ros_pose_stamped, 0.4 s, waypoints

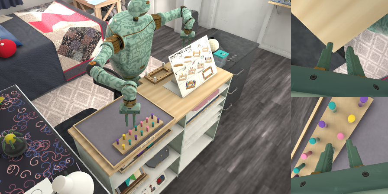R 568 -583 89, 20 -27 -94, -79 -61 0, 28. L 358 331 102, 0 0 -100, -86 -50 0, 28. Base. Camera 1181 -1167 1050, -48 56 -67, 77 64 -2
right_pose: {position: {x: 0.5680, y: -0.5827, z: 0.0888}, orientation: {x: 0.885, y: -0.433, z: 0.153, w: 0.075}}
right_gripper: {position: 0.0276}
left_pose: {position: {x: 0.3580, y: 0.3314, z: 0.1016}, orientation: {x: -0.867, y: 0.498, z: 0.003, w: 0.000}}
left_gripper: {position: 0.0277}
base: {forward: 0.0000, left: 0.0000, turn_left: 0.000}

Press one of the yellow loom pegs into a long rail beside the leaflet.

right_pose: {position: {x: 0.6146, y: -0.6953, z: 0.0864}, orientation: {x: 0.912, y: -0.340, z: 0.213, w: 0.080}}
left_pose: {position: {x: 0.3580, y: 0.3315, z: 0.1013}, orientation: {x: -0.867, y: 0.498, z: 0.003, w: 0.000}}
